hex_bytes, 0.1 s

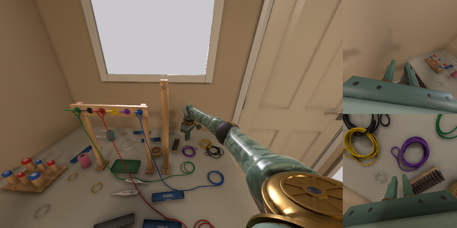R 111 493 635, 1 100 0, -63 0 -78, 15. L -666 205 -183, -72 42 55, 61 1 79, 24. Base. Head -42 26. Camera 550, 0 44 90, 100 0 0

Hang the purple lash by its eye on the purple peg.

8067FE809800800800DE2800800800800800800C74800800800800800
